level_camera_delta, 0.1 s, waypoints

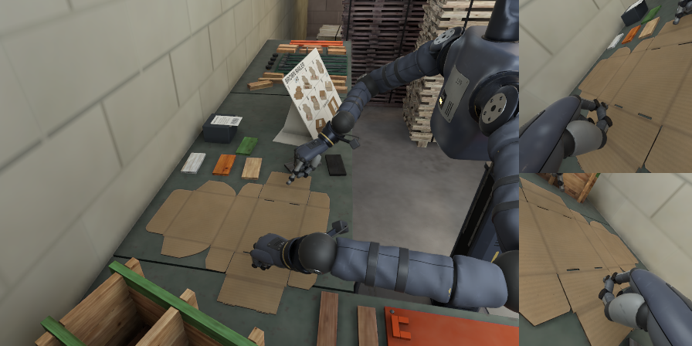R 117 677 921, -22 97 -9, -89 -24 -38, 0, tips 33 78 95, 28 106 124, 6 40 64, -10 38 59, -22 37 55. L 4 647 537, -13 98 15, 67 20 -72, 0, tips 32 -78 94, 28 -106 124, 5 -40 64, -10 -38 59, -22 -38 54. Base. Camera 1528, -2 58 82, 100 4 0

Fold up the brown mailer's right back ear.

R498539502499497502500t501500500i501504497m500500500r500500500l500500501 L498549473504515504500t500500500i500496497m500500500r500500500l500500500 B500500500
